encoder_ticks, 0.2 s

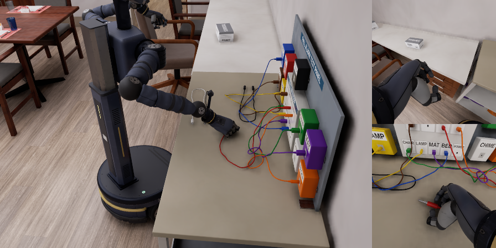R joints 86 144 -118 120 -124 17 -110, 211 -592 -3, 46 23 -85, 45 -89 0, 14, tips 18 27 107, 18 68 108, 6 44 75, -10 40 66, -22 39 59. L joints 106 88 -86 132 90 -60 62, 437 251 224, 4 -50 -87, -100 -7 0, 13, tips 17 -27 107, 17 -67 107, 6 -43 74, -10 -40 66, -21 -39 59. Torso joints 595. Base. Camera -724 -1508 941, 49 66 -57, 78 -62 -4
3026,3684,707,3418,639,2238,799,14,18,27,107,18,68,108,6,44,75,-10,40,66,-22,39,59,3253,3046,1067,3547,3074,1367,2758,13,17,-27,107,17,-67,107,6,-43,74,-10,-40,66,-21,-39,59,595,0,0,2048

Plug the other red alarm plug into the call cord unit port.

3026,3684,707,3418,640,2238,799,6,18,32,107,17,62,108,6,44,75,-10,40,66,-21,39,59,3254,3046,1067,3547,3074,1367,2758,13,17,-27,107,17,-67,107,6,-43,74,-10,-40,66,-21,-38,59,595,0,0,2048
